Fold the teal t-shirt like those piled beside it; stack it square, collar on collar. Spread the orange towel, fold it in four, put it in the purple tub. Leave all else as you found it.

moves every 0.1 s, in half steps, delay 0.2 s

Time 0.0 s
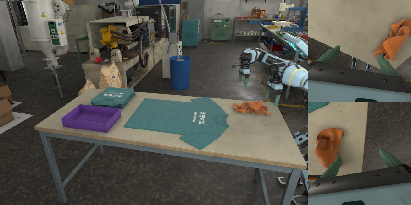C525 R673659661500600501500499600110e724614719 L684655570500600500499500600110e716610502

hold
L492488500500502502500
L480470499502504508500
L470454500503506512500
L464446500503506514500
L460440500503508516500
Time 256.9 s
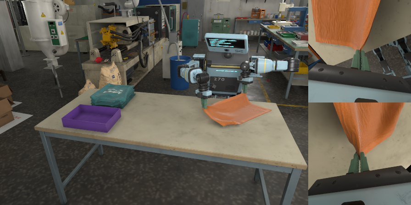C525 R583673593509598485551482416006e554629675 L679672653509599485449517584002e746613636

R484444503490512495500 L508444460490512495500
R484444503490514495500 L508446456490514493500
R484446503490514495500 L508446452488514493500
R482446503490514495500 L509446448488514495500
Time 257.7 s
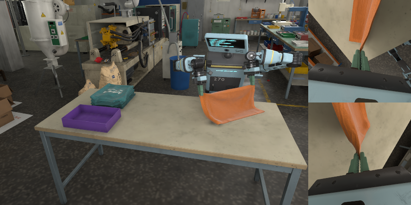C525 R576649595511594468531466411006e546620682 L683648633512594469469533589002e752606641

R484452503488516497500 L499452446486516499500
R482452503486516497500 L497452440486518497500
R484454503486516499500 L495454438486518497500
R480454503486518499500 L493454438484518499500
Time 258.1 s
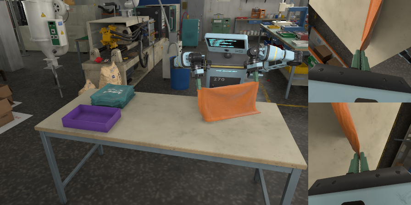C525 R571637596508590457519456412006e543616687 L683637619509590458482543588002e753603643

R484456503486516499500 L493456438484516499500
R484458503488516499500 L493458436486516499500e498490504
R484462503488518497500 L491460433486518499500
R484464501486518497500 L489462433484518499500
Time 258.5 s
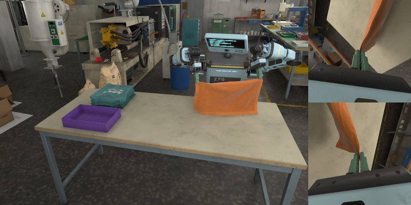C525 R568629596503586449509448415006e541613690 L681628607504586449491551586002e752602643

R486468501486516499500e491486518 L487468437486516499500
R488470501488516499500 L485470437486516499500
R492474502488514499500 L487474437486516499500
R492480498488514499500 L487478439486514499500
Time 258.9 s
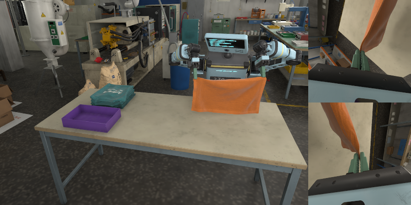C525 R565621596497580440497440420006e539610694 L679621592498581441503559581002e750602642

R492482496488514499500 L485482441486514499500
R492484494488512501500 L483484441488512501500e488500495
R492486492490510501500 L485486443488512503500
R493488488490510501500 L485486445488512503500
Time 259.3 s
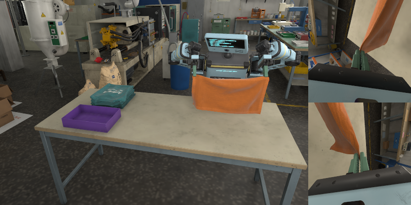C525 R563617596491574434490433427006e538609695 L676617579492575434511566574002e747603640

R493490484490512501500 L485490447488510501500
R493492484490510501500 L485490449490508501500
R491492484490510503500 L484490451490510503500
R493494484492510502500 L484492453490510503500
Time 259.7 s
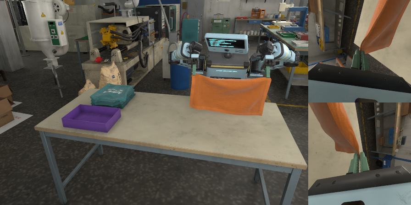C525 R561614592484568429484427434006e539609695 L672614566484569429515573567002e744605638

R497496486492508502500 L488496457490508501500
R496498492 L493498474
hold
R500498500
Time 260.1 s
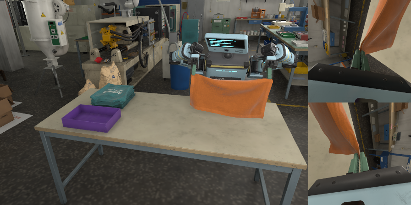C525 R561614589479565427482424438006e540609693 L670613559480565427518576563002e741607637

hold
hold
hold
hold
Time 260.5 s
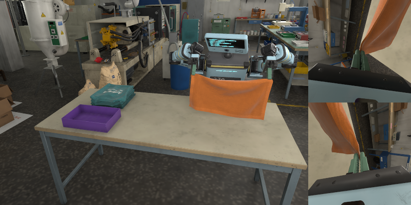C525 R561614589480565427483424438006e540609693 L670613559480565427518576562002e741607637

hold
hold
hold
hold
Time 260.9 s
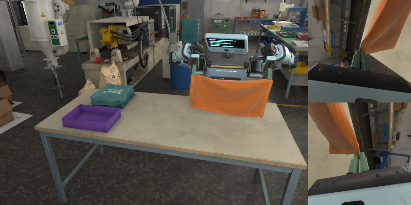C525 R561614589480565427483424438006e540609693 L670613559480565427518576562002e741607637

hold
hold
hold
hold
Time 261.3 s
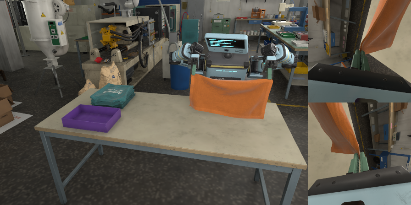C525 R561614589480565427483424438006e540609693 L670613559480565427518576562002e741607637

hold
hold
hold
hold
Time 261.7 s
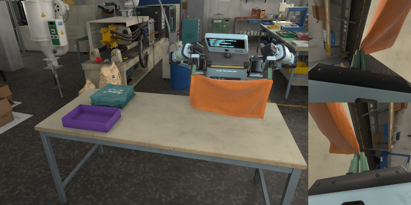C525 R561614589480565427483424438006e540609693 L670613559480565427518576562002e741607637

hold
hold
hold
hold
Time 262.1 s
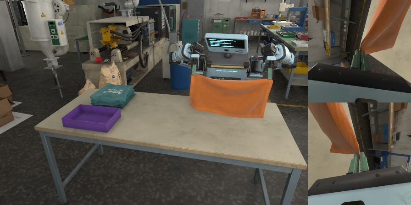C525 R561614589480565427483424438006e540609693 L670613559480565427518576563002e741607637

hold
hold
hold
hold
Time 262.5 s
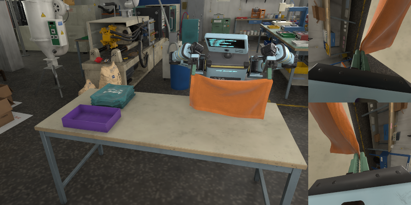C525 R561614589480565427483424438006e540609693 L670613559480565427518576563002e741607637

hold
hold
hold
hold
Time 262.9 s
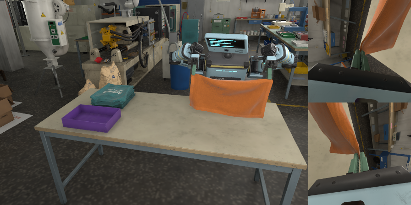C525 R561614589480565427483424438006e540609693 L670613559480565427518576563002e741607637

hold
hold
hold
hold
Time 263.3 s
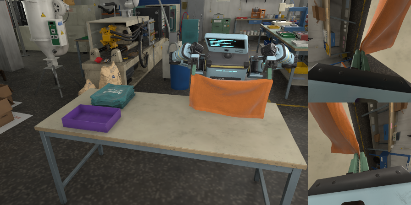C525 R561614589480565427483424438006e540609693 L670613559480565427518576563002e741607637

hold
hold
hold
hold
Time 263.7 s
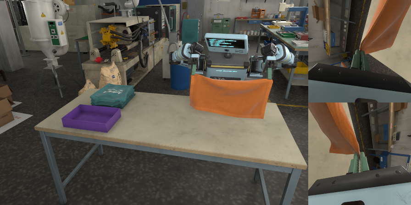C525 R561614589480565427483424438006e540609693 L670613559480565427518576563002e741607637

hold
hold
hold
hold
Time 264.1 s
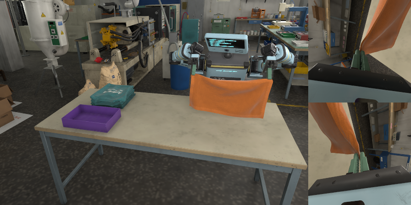C525 R561614589480565427483424438006e540609693 L670613559480565427518576563002e741607637

hold
hold
hold
hold
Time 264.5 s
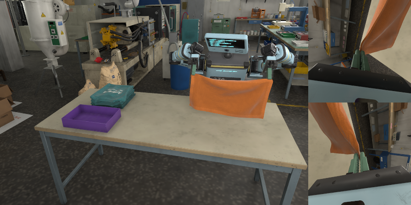C525 R561614589480565427483424438006e540609693 L670613559480565427518576563002e741607637

R496520494 L498516492e502502500
R495542488 L497534486498502500500
R495554488e490520501 L497544486498502502500
R496554492e488518505 L499546490
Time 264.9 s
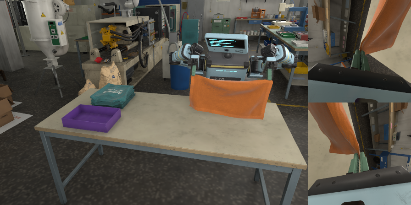C525 R560618588479565427483424438006e539611693 L670617557480565426518576562002e742608636

R498556500500502500500 L504546498502500500500
R501562510504502498500 L504548508504502498500
R505566520506500498500 L507552520506502498500
R506564530506500498500 L510552531508500498500
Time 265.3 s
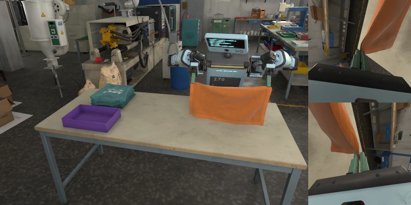C525 R560631588479566428482425437006e536616694 L670627557479566427518575563002e744613635

R510558541508500496500 L514548539508500496500
R512546545510500497500 L514542545508500496500e528504509
R515540555512500497500 L517538555512500497500
R519532567512500497500e478500533 L521532565512500497500
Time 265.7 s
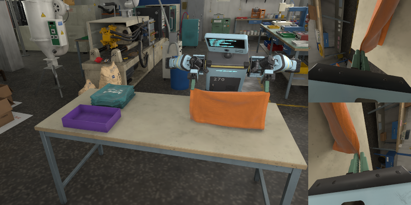C525 R562643596481570432480429432006e532621698 L672638565480570431519571567002e750616636

R520528575512500497500 L524530573512500495500
R522528577512500497500 L524532577512500495500
R522534573514500497500 L522536575514500497500
R518538569514500497500 L520542569514500495500
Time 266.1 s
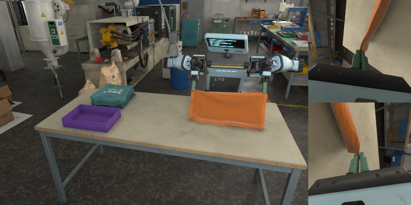C525 R566650612483576438479435427006e527621705 L677645580482576438521565573002e758617640

R519542565514500495500 L521546563514500495500e521508511
R517546561514500495500 L519552561514500495500e521508511
R517550559514500497500 L517554561514500497500e520514509
R517552559514500497500 L517558559516500497500e520516509
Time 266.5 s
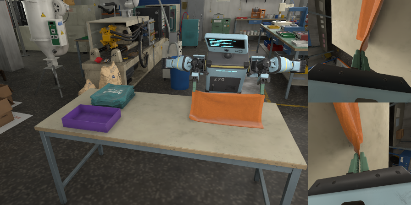C525 R570659627485583446477444421006e524624710 L681655595485582445523557579002e764620642

R517550557514500497500 L517558557516500495500
R515548555514500497500e493510514 L517556557514500495500
R515548555512500497500e491508518 L517554555512500497500
R515546555512500497500 L517552555512500497500
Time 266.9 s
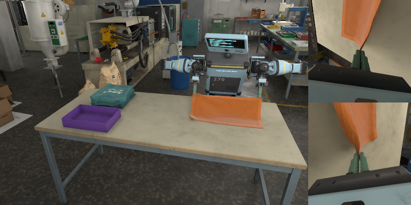C525 R574670639487588455476453415006e522627714 L685667608487588454524547585002e768623644

R515544553512500497500 L515548553510500497500
R513544551510500497500 L515546551510500497500
R514542549508500496500 L516546549510500497500
R514538547508500498500 L514544547510500497500
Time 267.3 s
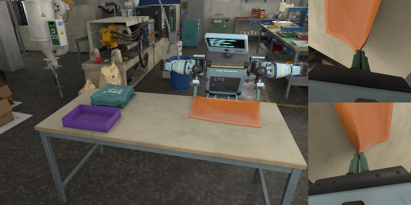C525 R577680651489592462475460412006e520630717 L688678620489591461525540588002e771628646

R512538545508500498500 L514542545508500496500
R512536541508500498500 L512538541508500498500
R512534539508500498500 L512536539508500498500
R510530535508500498500e498502506 L510532535508500496500e506506500
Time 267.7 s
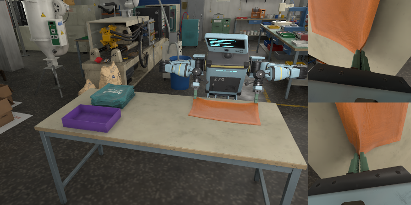C525 R580688661491594467474466410006e519634719 L691687629490594467526535590002e773632647

R505518522e498500506 L507520520
hold
L500502502
R500500498 L500500500
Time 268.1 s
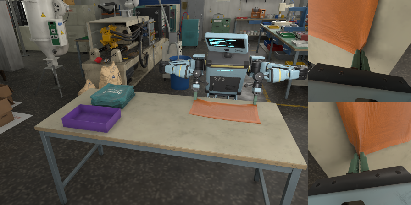C525 R581692666491595470474469409006e519635720 L692692634492595470526531591002e773633647

hold
R500500500
R500500500500500500507 L500500500500500500510
L500500500500500500509
hold
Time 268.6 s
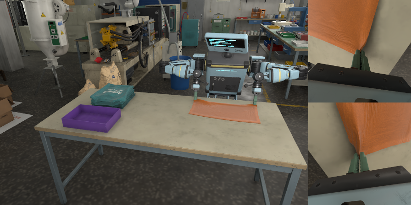C525 R581692666491595470474469409007e519635720 L692692634492595470526531591002e773633647

hold
R500500500500500500513 L500500500500500500511
hold
hold
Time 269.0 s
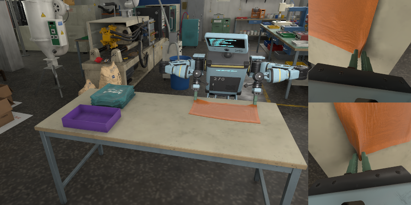C525 R581692666491595470474469409020e519635720 L692692634492595470526531591011e773633647

hold
R500500500500500500514 L500500500500500500511
hold
hold
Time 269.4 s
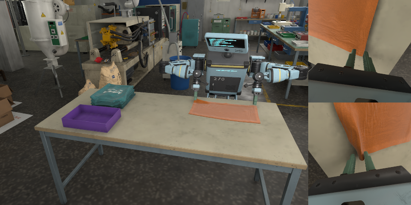C525 R581692666491595470474469409033e519635720 L692692634492595470526531591029e773633647

hold
R500484504502500498500 L502490500502500500503
R500468506 L502478502504498500500
R498458504504498498497 L500468498506498498500
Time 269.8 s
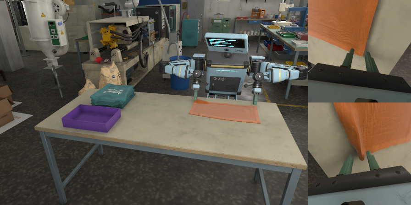C525 R581691666492595471474470408040e519634720 L692691634492595471526531591036e774632647

R498456498508498498500 L496462492506500498500
R495456488510500499500 L495458482508500498500
R493458478508500496500 L493456474508500496500
R491462472508500496500 L490456469508500496500
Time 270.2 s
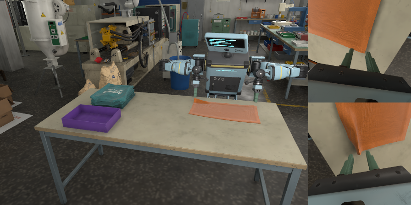C525 R581682665493597475474474407037e519630720 L692683632493597475526526593036e773629647

R492468470506500498500 L487460471506500498500
R495482480 L493476482
R498494494502500500500
L500498500500500500500
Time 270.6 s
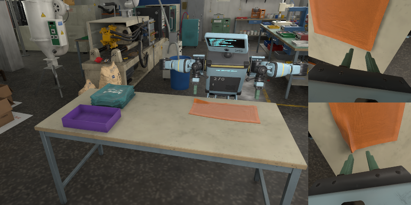C525 R579675660495598480473479406037e520628717 L690675627494598480526521594036e770625645

L500500500
R498500496 L500500496
R493498482502502498500e502494494 L493500478502500498500e488494493
R490496467504502498497e507492486 L486498457506500498497e481490487
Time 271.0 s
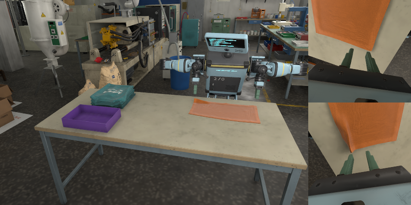C525 R579675659495598480473480406037e521628717 L690675626494598480526521594036e769625645

R486496457506504498500 L479496443508500498500
R484496451506504498500 L477494439506500498500
R483496445506504498500 L477496435506502498500
R481498443508504496500 L476498431508502498500
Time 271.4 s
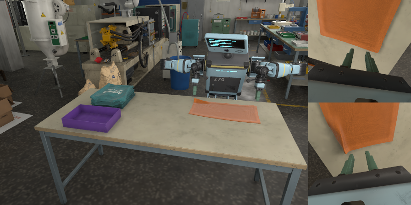C525 R576674651496599485471484406034e523626712 L686674615496599485526516595033e763624641

R479500441508504496500 L474500429508500496500
R479500439508504496497e520494463 L474500427508500496500e445498475
R479500437508506496500 L474502429510500499500e443496477
R481504437510506497500 L476504429510500497500
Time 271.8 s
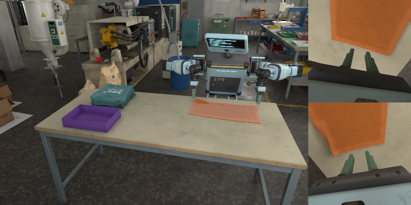C525 R571674636498600492467492406031e527626704 L680674598498600493528507596033e752624635

R481512439512506497500 L476512431510498497500
R479520441512508497500 L475518435512498497497
R481526443510508497500 L477524439512498497500
R483528445510506495500 L479528441510498497500
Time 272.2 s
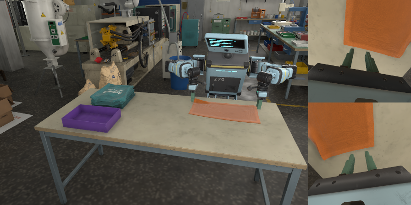C525 R567676624501600501462501407031e534627693 L676676585500600502527498596030e737626630

R483528449510506497500 L481530447510498497500
R486524457508506498500 L484524455508500496500
R493516476504502498500 L491514474
hold
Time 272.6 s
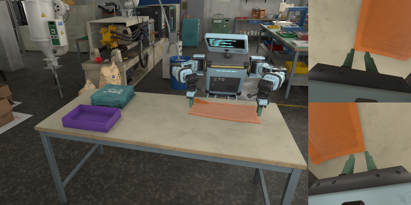C525 R564682613504600509458510410031e543631683 L672682573502599511526489596030e718630628

hold
R500498500 L500500500
hold
R500502500 L500504500
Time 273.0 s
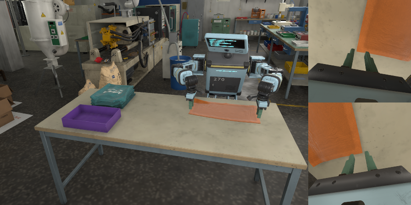C525 R564683612504600509459510410031e544631682 L671682572503599510526489596030e716631628

R500514502 L502514502
R500528504e496508502 L506526504500498500500
R502538506502502500500e496510504 L508536506
R502540506 L508540506
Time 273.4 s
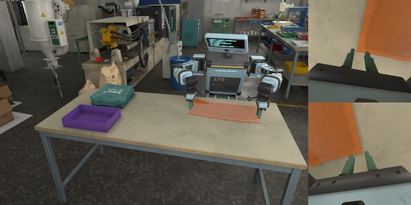C525 R564686613504600509459510410031e543632683 L672686573503599510526489596030e718632628

R502540506 L508538506e514510499
R500534506 L508532504
R500518502 L504518502
R500506500
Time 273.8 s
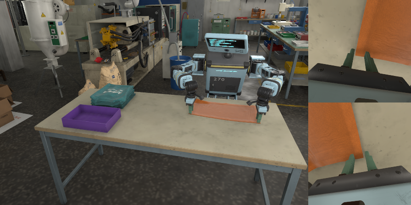C525 R564694614504599510458511410031e542636683 L674694574503599510525490596030e721635627

hold
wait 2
R500502500 L500502502
R500506500 L500506502
R500506502 L500508500
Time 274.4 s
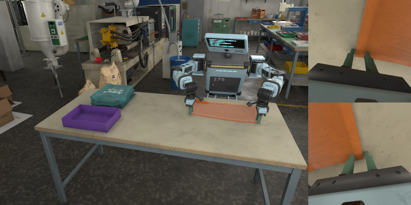C525 R564695614504599510458511410031e542636683 L674695574503599510525490596030e721635627

R500506502 L500506500
R500506500 L500506502
R500506500 L500508502
R502508500 L500508500
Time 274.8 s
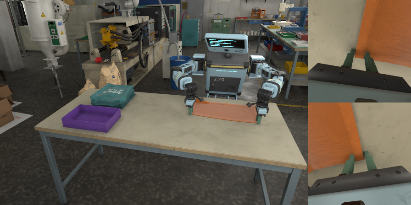C525 R564696614504599510458511410031e542637684 L674696574503599510525490596030e721636627

R500508500500500500494 L500510500502500500495
R500506500
L500508502
hold
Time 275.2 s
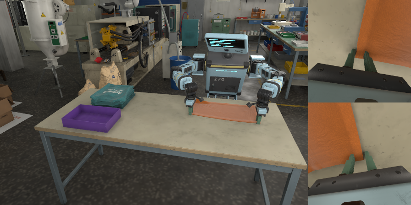C525 R564696614504599509458510410025e542637684 L674696574502599510525490596026e721636627

R500508500500500500494 L500508502500500500493
hold
R500506500502500500494 L502508500502500500493
hold
